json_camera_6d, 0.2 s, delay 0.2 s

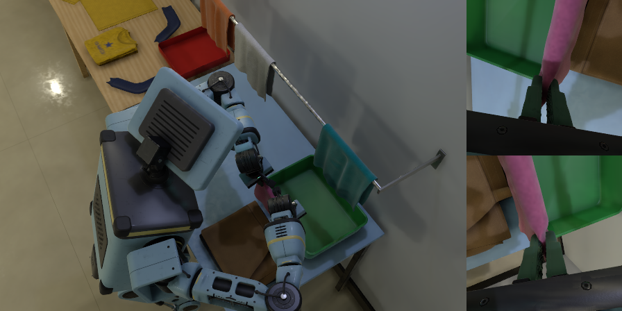R 210 236 1613, 30 37 88, 80 -59 -3, 7. L 109 97 1709, 29 38 88, -81 59 2, 8. Base. Camera 1730, -1 -55 -84
{"right": {"position": [0.210, 0.236, 1.613], "rotation": [-0.514, -0.716, 0.473, 0.803, -0.595, -0.027], "gripper": 0.007}, "left": {"position": [0.109, 0.097, 1.709], "rotation": [0.509, 0.717, -0.476, -0.810, 0.586, 0.016], "gripper": 0.008}, "base": [0.000, 0.000, 0.000]}

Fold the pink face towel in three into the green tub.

{"right": {"position": [0.258, 0.217, 1.633], "rotation": [-0.508, -0.717, 0.478, 0.744, -0.645, -0.177], "gripper": 0.005}, "left": {"position": [0.157, 0.077, 1.729], "rotation": [0.501, 0.720, -0.481, -0.752, 0.637, 0.169], "gripper": 0.006}, "base": [0.000, 0.000, 0.000]}
